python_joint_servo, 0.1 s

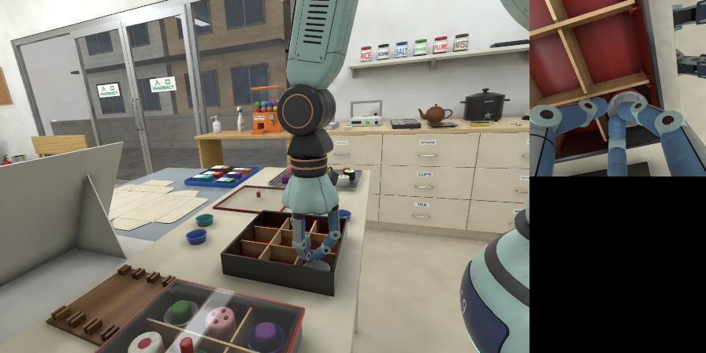R joints 6 22 137 3 14 -143, 309 -33 48, -1 0 -100, -71 71 1, 9, tips 0 -20 145, 8 4 146, -8 4 146. Torso joints 290. Base. Camera 206 392 320, 38 -88 -27, -92 -38 -7
arm.servo_j([0.101, 0.383, 2.400, 0.049, 0.245, -2.503])
arm.gripper.move(0.009)
arm.move_thumb(0.000, -0.020, 0.145)
arm.move_index(0.008, 0.004, 0.146)
arm.move_middle(-0.008, 0.004, 0.146)
torso.move(0.290)
base.move(0.000, 0.000, 0.000)

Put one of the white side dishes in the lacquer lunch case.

arm.servo_j([0.102, 0.311, 2.399, 0.039, 0.320, -2.459])
arm.move_thumb(0.000, -0.021, 0.145)
arm.move_index(0.007, 0.004, 0.146)
arm.move_middle(-0.007, 0.004, 0.146)
